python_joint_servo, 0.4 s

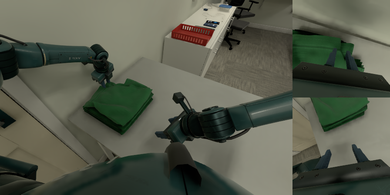R joints 101 29 -125 132 -140 42 -111, 350 -4 931, 31 48 -82, 84 -54 0, 67. L joints 89 42 -114 72 -98 63 -72, 585 346 877, 19 17 -97, 94 -30 13, 29. Torso joints 430. Base. Head 12 48. Camera 106 16 1356, 65 14 -74, 21 -98 0
right.servo_j([1.767, 0.504, -2.178, 2.296, -2.441, 0.733, -1.932])
right.gripper.move(0.067)
left.servo_j([1.556, 0.736, -1.982, 1.248, -1.710, 1.098, -1.263])
left.gripper.move(0.029)
torso.move(0.430)
base.move(0.000, 0.000, 0.000)
head.move(0.209, 0.839)

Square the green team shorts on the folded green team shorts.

right.servo_j([1.765, 0.503, -2.178, 2.296, -2.442, 0.734, -1.931])
left.servo_j([1.530, 0.727, -2.024, 1.246, -1.739, 1.024, -1.222])
head.move(0.210, 0.838)
